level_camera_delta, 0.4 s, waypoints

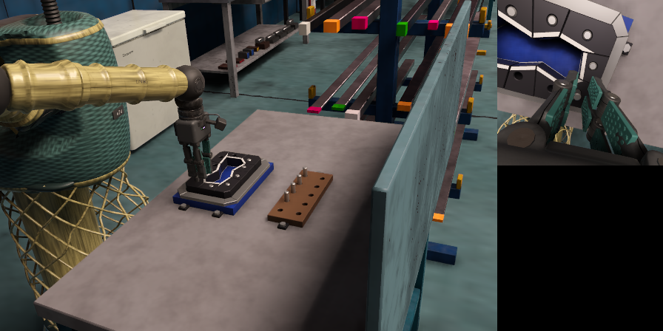R -173 598 1136, 2 100 -1, -43 -1 -90, 18. Base. Camera 687, -4 47 88, 100 8 0

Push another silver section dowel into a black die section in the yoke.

R501500500500500500485 B500500500
